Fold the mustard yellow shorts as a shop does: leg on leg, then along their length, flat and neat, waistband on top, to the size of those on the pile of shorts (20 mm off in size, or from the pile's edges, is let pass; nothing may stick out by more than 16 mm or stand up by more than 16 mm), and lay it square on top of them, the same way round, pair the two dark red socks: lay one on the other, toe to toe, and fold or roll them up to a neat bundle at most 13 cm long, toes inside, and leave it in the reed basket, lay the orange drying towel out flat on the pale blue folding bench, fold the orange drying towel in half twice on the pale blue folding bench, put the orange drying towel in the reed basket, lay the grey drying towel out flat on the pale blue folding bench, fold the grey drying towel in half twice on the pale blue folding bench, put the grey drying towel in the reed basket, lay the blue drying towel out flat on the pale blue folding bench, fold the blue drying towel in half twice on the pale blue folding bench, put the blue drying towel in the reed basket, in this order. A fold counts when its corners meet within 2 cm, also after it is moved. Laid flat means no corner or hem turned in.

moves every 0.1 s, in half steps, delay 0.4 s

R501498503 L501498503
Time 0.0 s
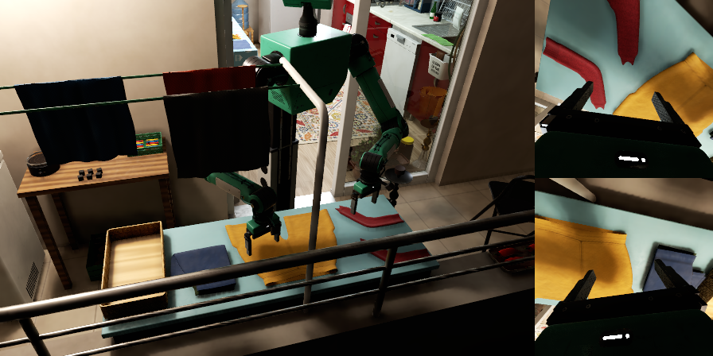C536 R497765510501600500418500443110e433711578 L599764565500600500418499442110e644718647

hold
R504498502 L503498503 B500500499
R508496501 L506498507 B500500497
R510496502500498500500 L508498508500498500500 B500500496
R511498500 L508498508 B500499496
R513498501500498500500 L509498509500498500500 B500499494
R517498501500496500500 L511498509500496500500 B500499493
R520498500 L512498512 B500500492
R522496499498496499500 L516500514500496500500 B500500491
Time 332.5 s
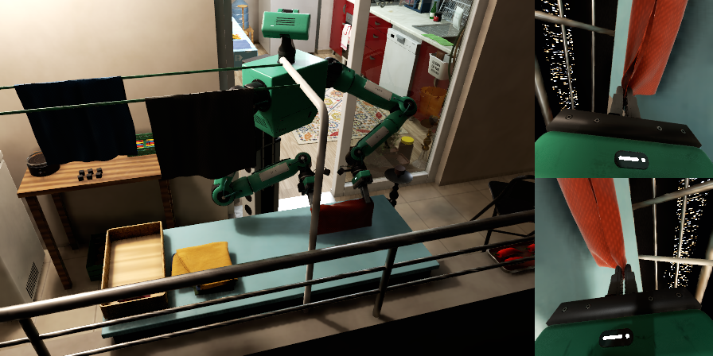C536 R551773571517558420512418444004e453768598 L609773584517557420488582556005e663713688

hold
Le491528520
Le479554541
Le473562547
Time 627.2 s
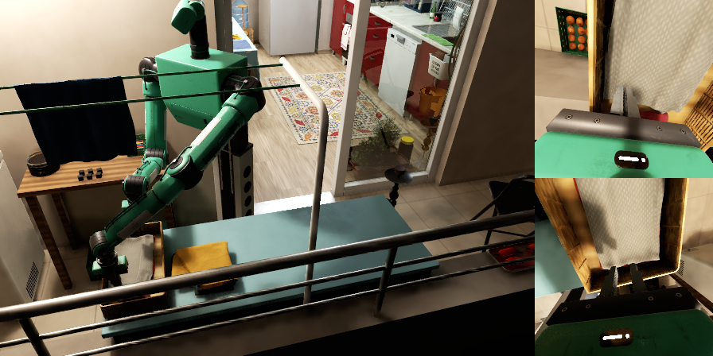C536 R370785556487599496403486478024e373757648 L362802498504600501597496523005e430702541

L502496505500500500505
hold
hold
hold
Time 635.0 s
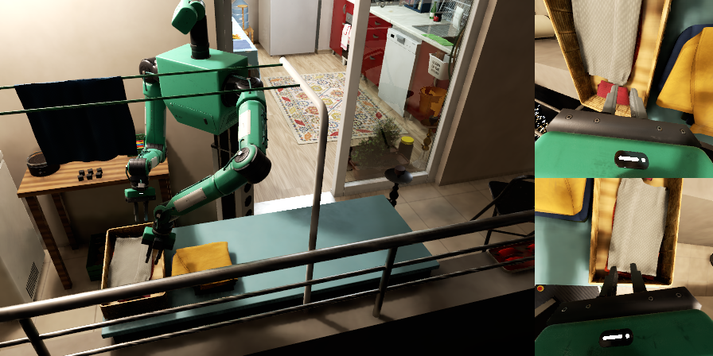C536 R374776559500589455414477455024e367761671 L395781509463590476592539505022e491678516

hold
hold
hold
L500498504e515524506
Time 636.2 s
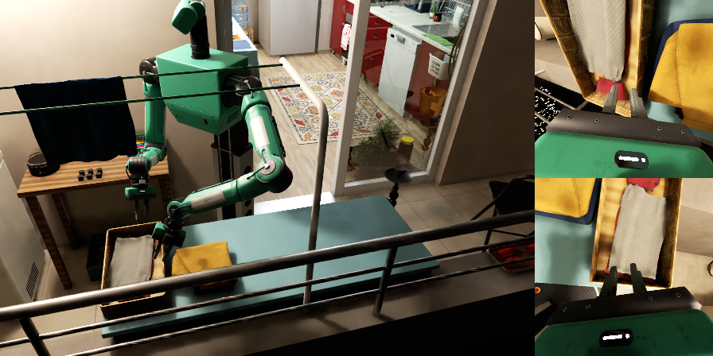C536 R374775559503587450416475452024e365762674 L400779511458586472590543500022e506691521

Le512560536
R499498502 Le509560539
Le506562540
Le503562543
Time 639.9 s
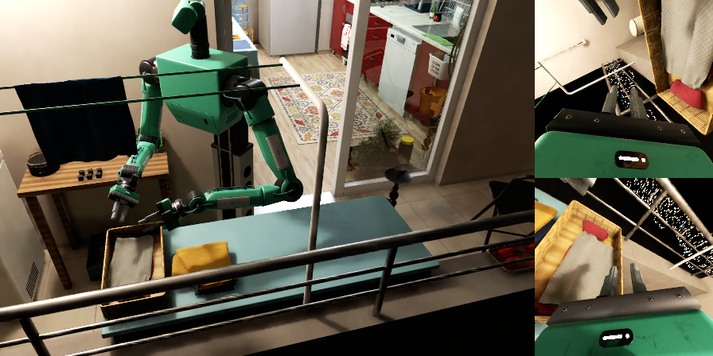C536 R354764546493533406431430480024e354759690 L385752526409521465537582456022e523747575

R475442487466502511500 L487458518487504529500
R473442488466502511500 L485458519487502529500
R473440488466502511500 L486458518489500530500
R472442490466504511500 L486460516487496529500
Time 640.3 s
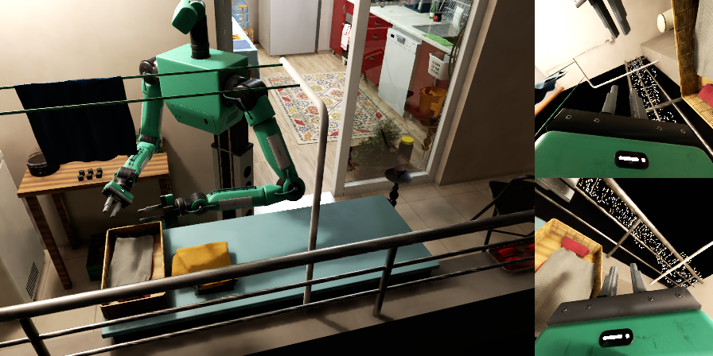C536 R349753542491509401438422499024e355760690 L384743530405498470515583447022e525746576

R473442492466504511500 L487462514487492529500
R475442493466504511500 L490464513487490529500e454528541
R474442495466504511500 L494466515486490531500
R475446498469506510500 L498468510485486528500
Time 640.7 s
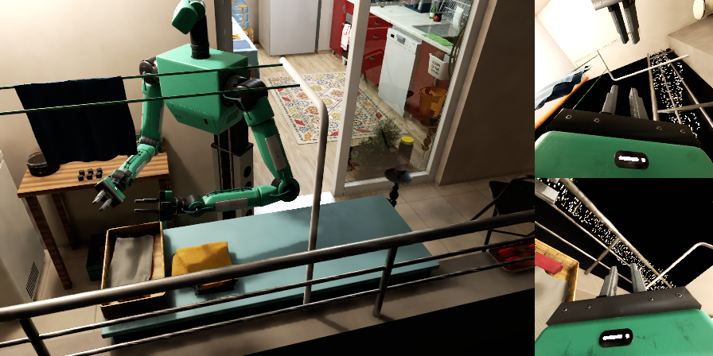C536 R343740539490483402445419520024e357760686 L380734534408474472496579439022e520750581

R476446500469506510500 L499468508486484527500
R479450504467504510500 L500468511486484527500
R479454504467504510500 L501472512486482527500
R481458504470504509500 L506474511486480527500
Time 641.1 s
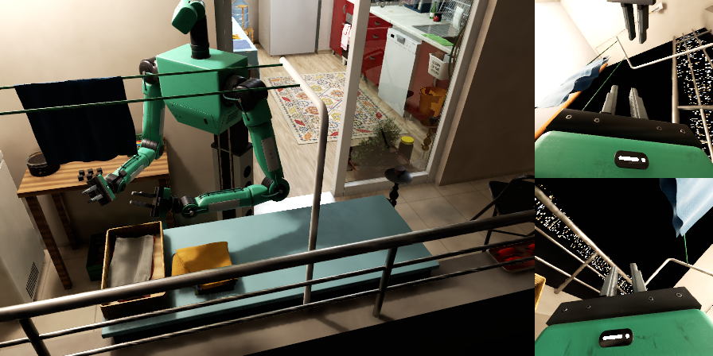C536 R337728537490458410454422541024e361761679 L379726536418451469484570431022e510757590

R482462505472504509500 L509474510485480524500
R484464506472504509500 L510472511486480522500
R486466507470504509500e493490456 L511472514484478521500
R487472505471504507500e492488455 L513474515484478521500
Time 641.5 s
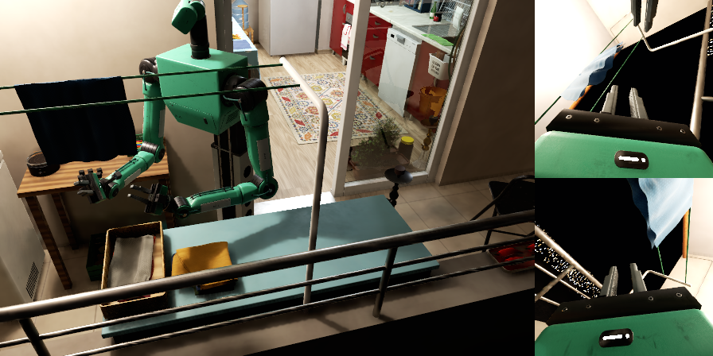C536 R331717537492435424462432563024e363761668 L379719538437431465481557420022e495762603

R483474503473504508500 L514474513484478521500
R484476502474504508500 L513476515484476521500
R485478500477504507500 L513476515485476519500
R486482498477504507500 L511476514487476520500e453496508
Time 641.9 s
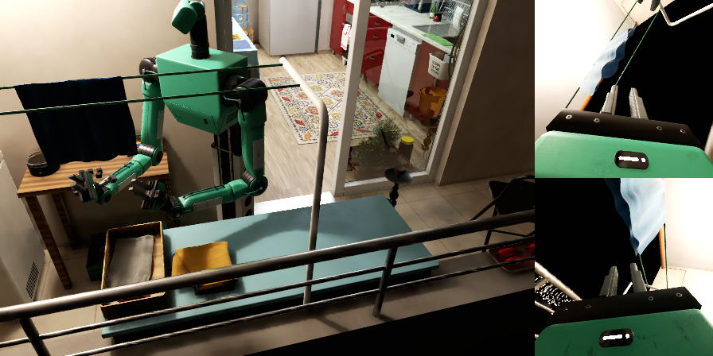C536 R328710538494421439468443576024e362759661 L381715540453419465486546413022e487763608

R485482495477504507500 L511474516487474520500
R485482494477504507500 L509474515486474518500
R486484492478502505500 L506474516486474518500
R488484488480502506500 L505474518487474518500e454492490
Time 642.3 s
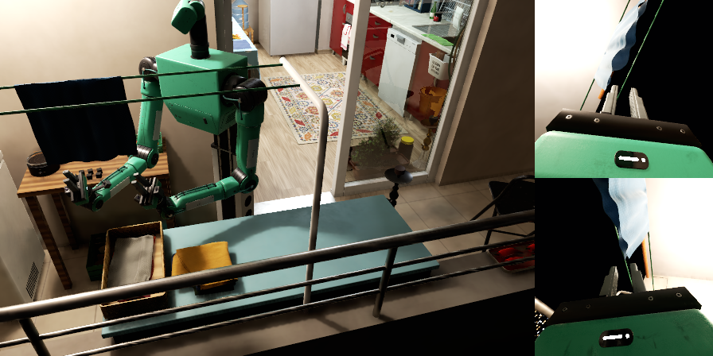C536 R325706538498411455473457586024e360756651 L384710543473409468496535406022e477763613

R490486487482502505500 L503476517487474518500e465494476
R494490489485500504500 L503480512490480513500e475494473
R497492492490500502500 L502486510494488508500e486496478
L502494505498494505500e491498485
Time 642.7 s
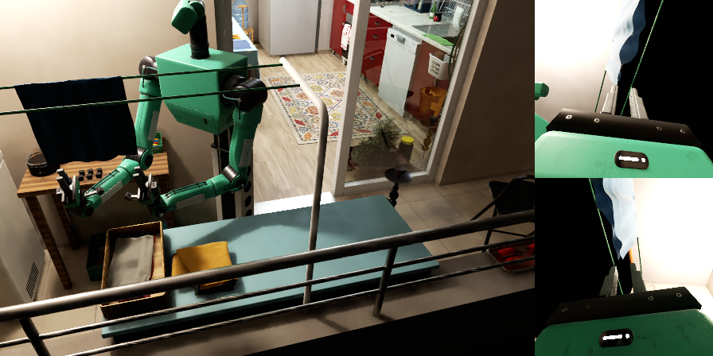C536 R321702536502404472477473593024e356749637 L385704547495403475513525404022e464761615

R503496503499500502500 L503498503
hold
hold
L502498501
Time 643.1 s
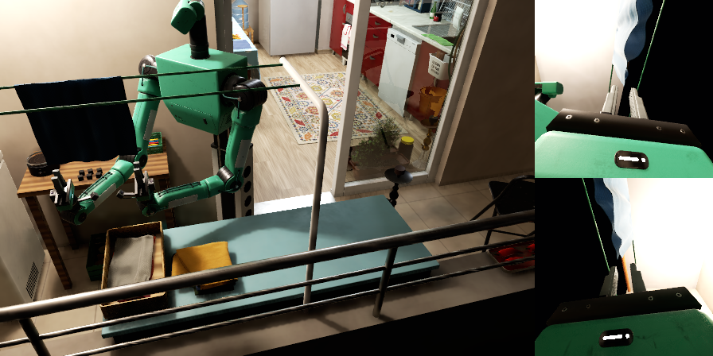C536 R320701533504402480478479595024e354745631 L385701548504402479522521405022e461760611

hold
L503498499
R504498500
L504498500
hold
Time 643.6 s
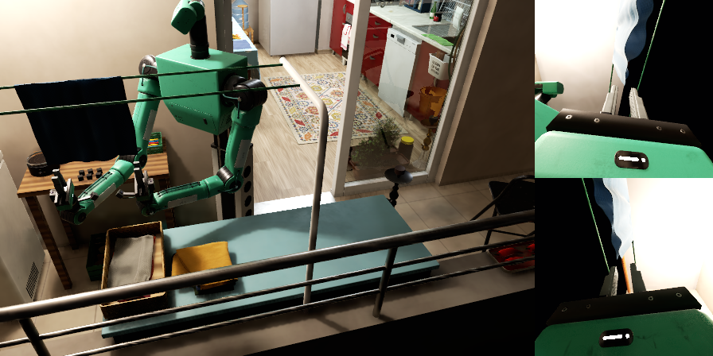C536 R320701534505402480478479595024e353745630 L385701548505402479522521405022e461760611

hold
L501498503
R504494502 L501496503
R504488500500502500500 L502490501498502499500
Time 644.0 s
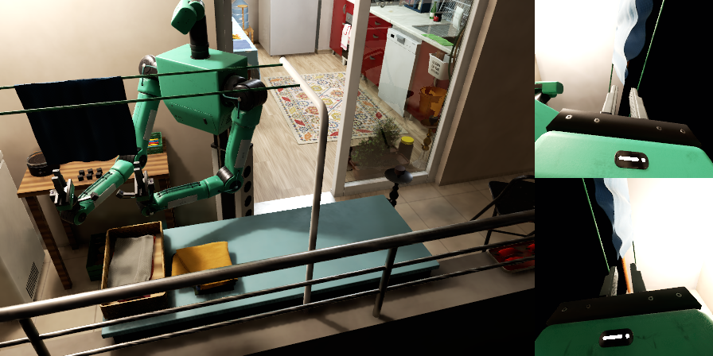C536 R320701533505402480478479595024e353745630 L385701548505402479522521405022e461760611

R505482498500504500500 L502482501498504499500
R508476497500506500500 L501478498500506500500
R509472495500506500500 L501474498500508500500
R509472495500506500500 L501472498500508500500
R507474494500506500500 L501476498500508500500
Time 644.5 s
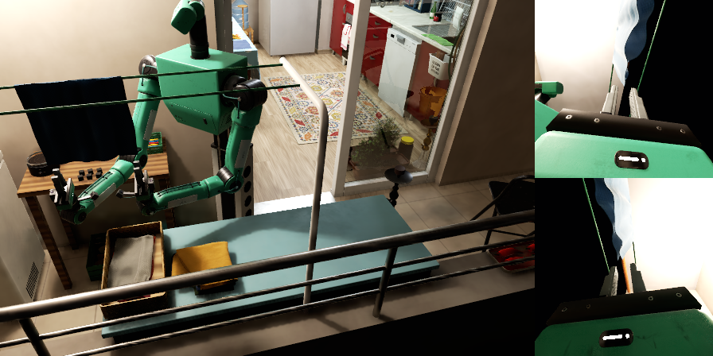C536 R320700533504402480479479596024e354745630 L385700548504402480521521404022e461760610

R506482496 L500484500
R504488500500502500500 L502490501
hold
hold
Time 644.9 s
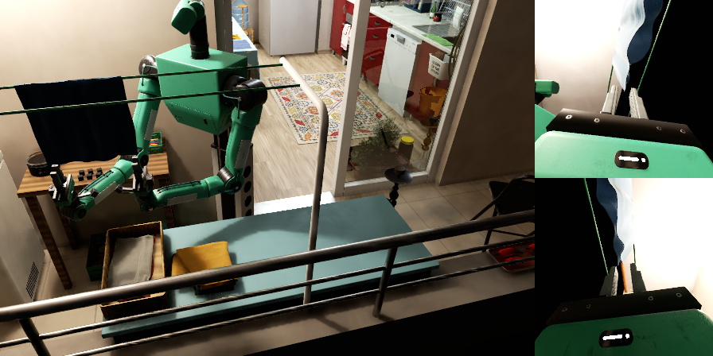C536 R321694532503402479484479596024e355745629 L385694547503402480516521403022e461760609

L501500503500502500500
hold
hold
L504498502
hold
